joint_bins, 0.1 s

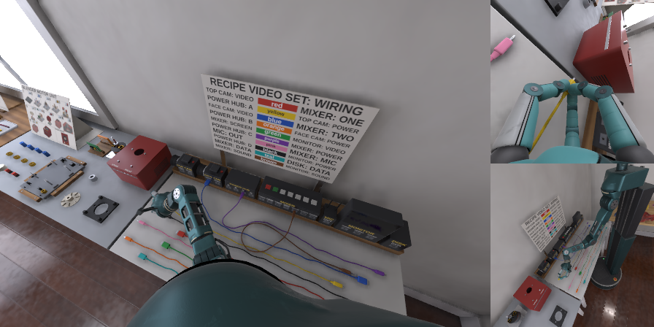R joints -11 21 74 45 -79 16, 613 228 74, 73 47 -50, 68 -58 44, 2, tips 0 -13 151, 1 1 146, -11 6 152. Torso joints 753. Base. Head -18 50. Camera 104 -23 794, 61 -20 -76, -30 -95 0

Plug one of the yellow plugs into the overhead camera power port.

125 125 138 119 135 146 0 128 128 128 128 128 128 128 128 128 128 128 128 128 128 128
